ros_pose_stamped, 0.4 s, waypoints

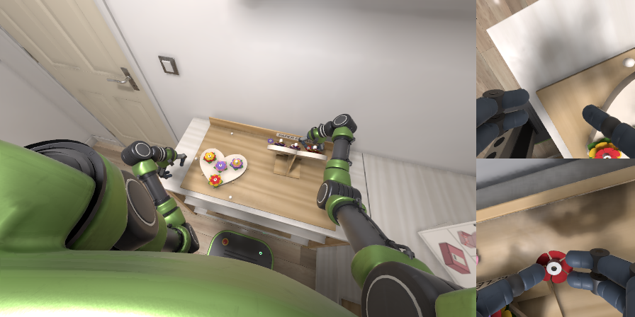R 698 -218 64, 2 0 -100, -16 -99 0, 20, tips 0 -19 130, 12 18 131, -12 18 131. L 355 406 111, 0 0 -100, 86 -50 0, 53, tips 0 36 133, 12 -34 134, -12 -35 135. Base. Camera 99 18 811, 49 14 -86, 28 -96 0
right_pose: {position: {x: 0.6978, y: -0.2184, z: 0.0643}, orientation: {x: 0.997, y: -0.079, z: 0.009, w: 0.000}}
right_gripper: {position: 0.0198}
right_thumb: {thumb_x: 0.0000, thumb_y: -0.0189, thumb_z: 0.1298}
right_index: {index_x: 0.0115, index_y: 0.0180, index_z: 0.1312}
right_middle: {middle_x: -0.0115, middle_y: 0.0180, middle_z: 0.1312}
left_pose: {position: {x: 0.3551, y: 0.4061, z: 0.1113}, orientation: {x: 0.867, y: 0.499, z: 0.001, w: 0.001}}
left_gripper: {position: 0.0531}
left_thumb: {thumb_x: 0.0000, thumb_y: 0.0357, thumb_z: 0.1330}
left_index: {index_x: 0.0115, index_y: -0.0342, index_z: 0.1343}
left_middle: {middle_x: -0.0115, middle_y: -0.0348, middle_z: 0.1345}
base: {forward: 0.0000, left: 0.0000, turn_left: 0.000}

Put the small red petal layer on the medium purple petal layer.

right_pose: {position: {x: 0.6878, y: -0.1317, z: 0.1294}, orientation: {x: 0.998, y: -0.064, z: 0.025, w: -0.002}}
right_gripper: {position: 0.0051}
right_thumb: {thumb_x: 0.0000, thumb_y: -0.0162, thumb_z: 0.1284}
right_index: {index_x: 0.0115, index_y: 0.0154, index_z: 0.1303}
right_middle: {middle_x: -0.0115, middle_y: 0.0154, middle_z: 0.1302}
left_pose: {position: {x: 0.3550, y: 0.4064, z: 0.1112}, orientation: {x: 0.867, y: 0.499, z: 0.001, w: 0.001}}
left_gripper: {position: 0.0536}
left_thumb: {thumb_x: 0.0000, thumb_y: 0.0359, thumb_z: 0.1330}
left_index: {index_x: 0.0115, index_y: -0.0345, index_z: 0.1344}
left_middle: {middle_x: -0.0115, middle_y: -0.0349, middle_z: 0.1346}
base: {forward: 0.0001, left: 0.0001, turn_left: 0.000}
